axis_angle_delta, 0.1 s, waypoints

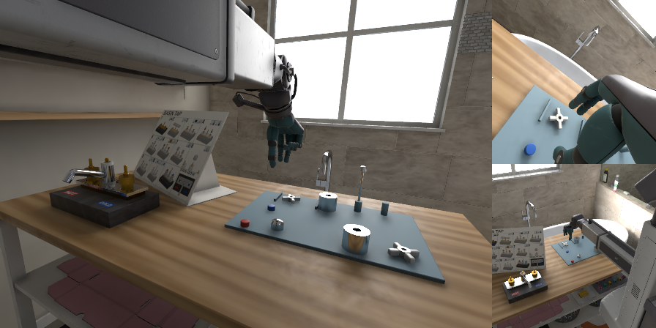R 774 118 146, 0 1 -100, 100 5 0, 58, tips 15 11 122, 24 84 123, 6 84 123, -8 31 78, -18 33 70. Base. Camera 201 -141 273, 83 52 -22, 54 -84 3

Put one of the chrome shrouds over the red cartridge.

position: 4.1 -5.9 -2.5; rotation: -0.06 -0.11 -0.99 3.4; gripper: 5.8; thumb: 0.0 0.0 0.0; index: 0.0 0.0 0.0; middle: 0.0 0.1 0.0; ring: 0.0 0.0 0.0; little: 0.0 0.0 0.0
base: 0.0 0.0 0.0
